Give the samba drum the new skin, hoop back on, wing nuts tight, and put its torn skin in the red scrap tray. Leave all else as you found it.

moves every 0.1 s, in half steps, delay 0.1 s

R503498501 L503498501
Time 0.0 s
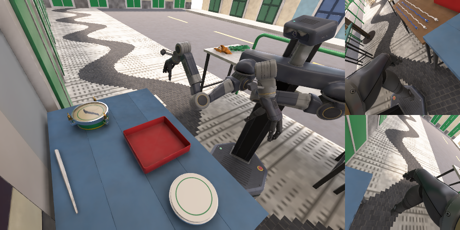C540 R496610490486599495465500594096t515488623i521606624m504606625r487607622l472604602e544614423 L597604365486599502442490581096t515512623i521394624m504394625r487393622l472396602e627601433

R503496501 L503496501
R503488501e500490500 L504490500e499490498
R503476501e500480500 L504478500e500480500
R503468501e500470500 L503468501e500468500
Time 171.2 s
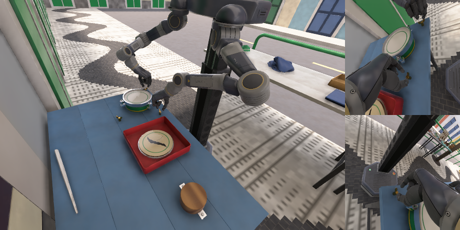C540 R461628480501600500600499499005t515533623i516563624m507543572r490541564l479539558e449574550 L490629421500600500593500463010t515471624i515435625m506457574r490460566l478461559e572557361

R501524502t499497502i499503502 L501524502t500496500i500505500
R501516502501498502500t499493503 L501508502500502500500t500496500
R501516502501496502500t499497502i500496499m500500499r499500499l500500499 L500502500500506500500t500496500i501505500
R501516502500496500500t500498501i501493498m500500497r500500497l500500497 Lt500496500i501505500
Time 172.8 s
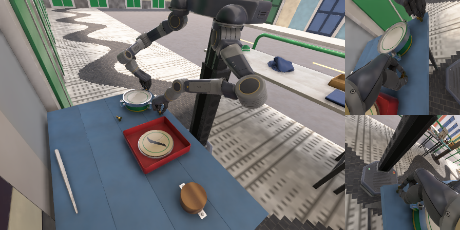C540 R461632480501600500600499498000t515544620i516560625m507545566r490542558l479541553e450575550 L490634421500600500592500461001t515465624i516443625m506456567r491460559l479461553e571560362

R499502503 L499486503m500499498l500499499
R499480503 L499462503r500498499l500499499
R498456501t501499501i500495499 L501444502
R501436502t500499501m500499501r500500501l500500501 L503434501
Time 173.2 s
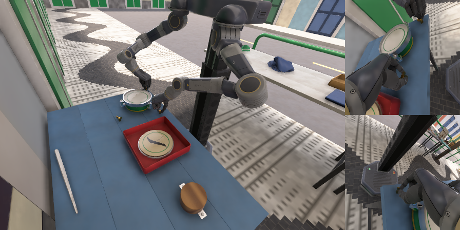C540 R461631480500600500600500498000t515543621i517554623m507545565r490542558l478541553e449575550 L490631421500600500592500462002t515465624i516443625m506455564r490459557l478459552e571558361

R501436497500506500500t500501500i500498499 L500438504498494501500
R499448489500516500500t500498503i500501502m499499509r500498508l501498507e490480502 L489450510500482500500
R493464477500536500500t500499502 L475466516500460500500e471560514
R487480462500560500500t500500501i500500501 L460480523500436500500
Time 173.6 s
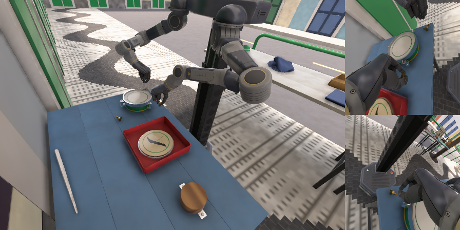C540 R460618479500600500600500493000t515541623i516555624m507543568r490541560l478540555e447571551 L489618421500600500595500467002t515465624i516443625m506455564r490458557l478459551e570553360

R485488454500572500500t500503500i500495500 L450488526498424501500t502492498i501507498
R489492463500558500500t500503499i500496499 L459492521498440501500t502489497i501509497m500500499r500499499
R495496485500528500500t501509497i502490496m500500498r500501498l500500498 L484498512500470500500t502488497i501510497
Rt501517494i503482493m500500497r500500497 L499500503t502490497i501509497l500499499
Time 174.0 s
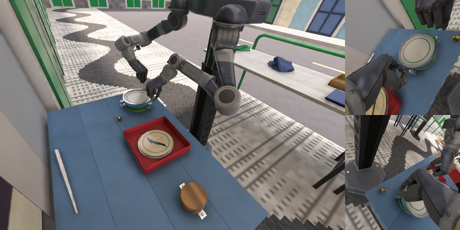C540 R457615470500600500586500450000t515541624i516554626m506544574r490540566l479539560e450574553 L480615426500600500599500514001t515465624i516443625m506455564r490457557l478459551e555576369

R504500500498500501500t501514496i502487495l501500497 L504500498498500501500t502494498i501506498
Rt501505499i501497499m500500497r500500497l501501497 Lt501495498
Rt501504499m501500497r500500497 Ll500500501
Rt501503498l500500498 Li501505498
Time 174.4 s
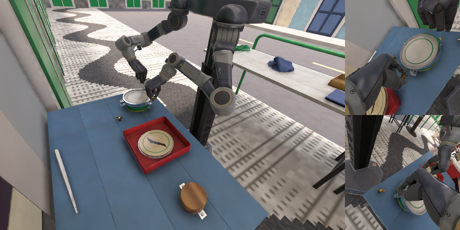C540 R457615469500600500585500447000t515543624i516553626m506544571r490540563l479539557e451574554 L479615426500600500598500518001t516465624i516443625m506455563r490457556l478458551e554577370

R506502513500508500500t500501499i500498499m500500499 L497498504500492500500
R514504529500518500500t500493500i499505500m500500502r500500502l500500502 L492498506500484500500
R519508540500524500500t500486500i499512500m500500505r500501504l500500502 L489498510500478500500
R521512541500526500500t500485500i499513500m500500505r500500504 L487496510500474500500
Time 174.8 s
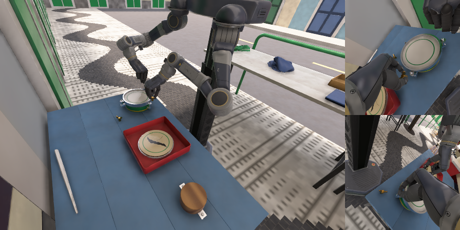C540 R458615472500600500581500441000t515541624i516554626m506544569r490540561l479539555e454576558 L478614427500600500597500523002t516465623i516442625m506455563r490457556l478458551e551579371

R515518533501528502500t500490500i499509500m500500502l500500502 L487496510500476500500
R509526520501532502500m500500501r500500502 L488498508500480500500
R506530508500532500500l500500502 L494500505500486500500
R503530501500528500500
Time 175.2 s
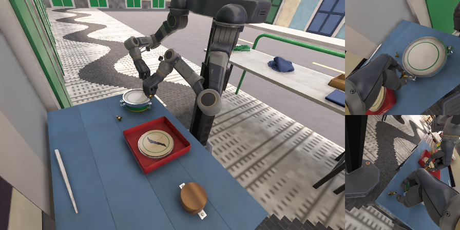C540 R461620479500600500566500425013t515527624i515567626m507544574r490540565l478539558e467580567 L475614429500600500592500540002t516465623i516442625m506455563r490457556l478458551e543584377

R502520499500518500500e522508509
R504508500t500501500
hold
R502500499500500500500
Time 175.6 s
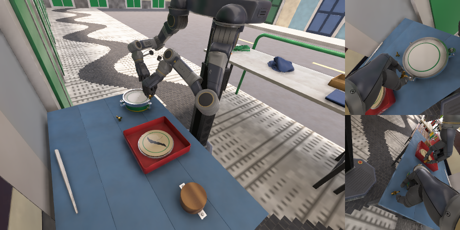C540 R461624479500600500555500416013t515527624i515567626m507544574r490540566l478539559e473583570 L475614429500600500591500542002t516465623i516442625m506455563r490457556l478458551e542585378

hold
hold
R503498501
L504498498
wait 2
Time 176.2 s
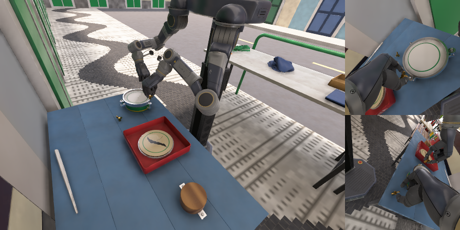C540 R461624479500600500555500416013t515528624i515567626m507544574r490540566l478539559e473583570 L475614429500600500591500542002t516465623i516442625m506455563r490457556l478458551e542585378

R501516502500496500500
R501532502500494500500
R503534501
R502528499500498500500
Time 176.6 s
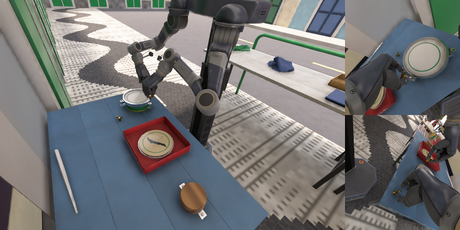C540 R461628480500600500557500418013t515528624i515567626m507544574r490540566l478539559e473584569 L475614429500600500591500542002t516465623i516442625m506455563r490457556l478458551e542585378

R503526501
R503522501
R503514501
R502504499
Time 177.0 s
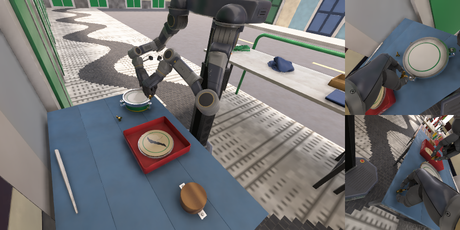C540 R461634480501600500558500418013t515528624i515567626m507544574r490540566l478539559e475585569 L475614429500600500591500542002t516465623i516442625m506455563r490457556l478458551e542585378

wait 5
R502498499
hold
hold
R503500501501502502500t500503500i500496500
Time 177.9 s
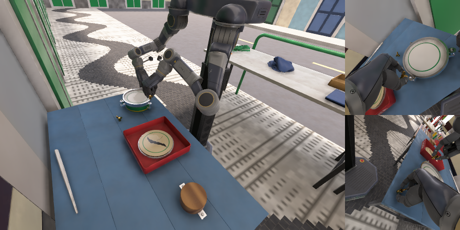C540 R461634479500600500557500418013t515528624i515567626m507544574r490540566l478539559e475585568 L475614429500600500591500542002t516465623i516442625m506455563r490457556l478458551e542585378

R503500501501504502500t500504500i500495500
R502500499500504500500i500495500
R500500500500504500500t500503500i501495500
Rt500503500i501495500
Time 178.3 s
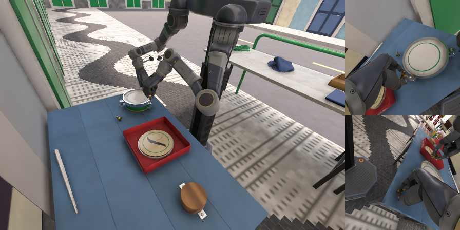C540 R461634479500600500556500417007t515531624i515562626m507544574r490540566l478539559e475586569 L475614429500600500591500542002t516465623i516442625m506455563r490457556l478458551e542585378

R503500501t500503500i501495500
Rt500504500i500494500
Rt500503499i500496498
R503496501t501509497i501490496m500500497r500500498l501500499
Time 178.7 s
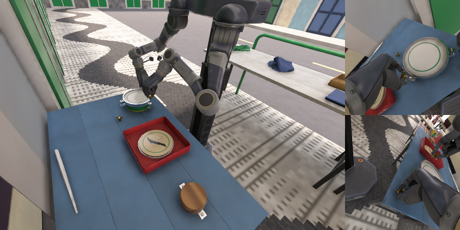C540 R461634479500600500555500416003t515533624i516558627m507544574r490540566l478539559e476586569 L475614429500600500591500542002t516465623i516442625m506455563r490457556l478458551e542585378

R503474501t502516494i503485493r500500497l501500497
R502450499t502517494i503484493m500500497
R502436499i503483493m500500497r500500497
R502434499500498500500m500500497r500500497l501501498
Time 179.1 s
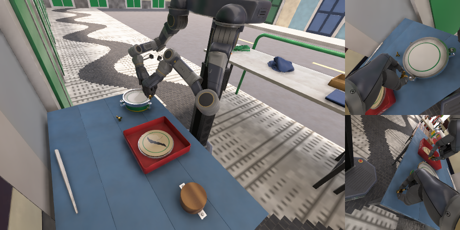C540 R461629479500600500555500416001t515534624i516557625m507544571r490540563l479539557e474584569 L475614429500600500591500542002t516465623i516442625m506455563r490457556l478458551e542585378

R500446496500484500500i503484494m500500497l501501498e456476490
R497462488500464500500m500500497r500500497l500500498e437472474
R493478481500440500500m500500497l500500498e419468450
R491488476500422500500e410464425
